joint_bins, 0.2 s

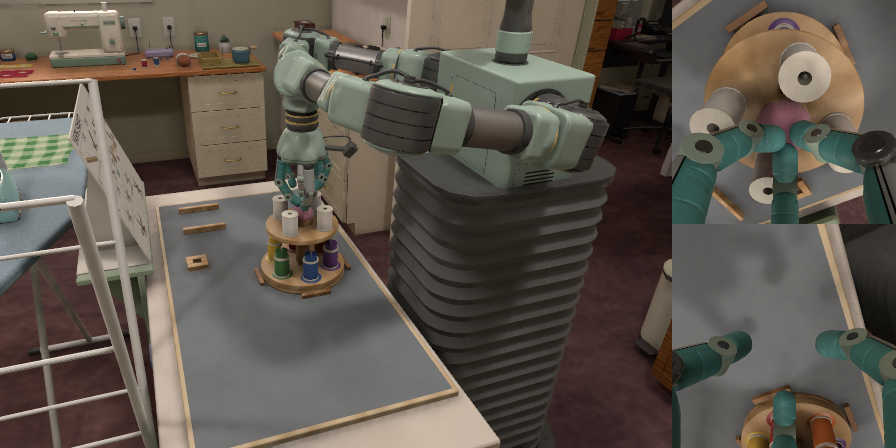R joints 98 46 -96 128 -119 104 102, 390 -192 113, 0 0 -100, -59 81 0, 51, tips 0 -33 146, 29 17 146, -29 17 147. L joints 104 14 -94 99 -110 105 141, 452 0 171, 0 0 -100, 1 100 0, 4, tips 0 13 145, 7 -3 143, -7 -3 142. Torso joints 369. Base. Camera 723 910 638, -31 -82 -48, -94 34 2

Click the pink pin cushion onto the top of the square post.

128 128 128 127 128 128 127 92 128 128 128 128 128 128 128 128 128 125 127 127 127 126 126 129 34 128 128 128 130 127 129 126 127 129 128 128 128 128
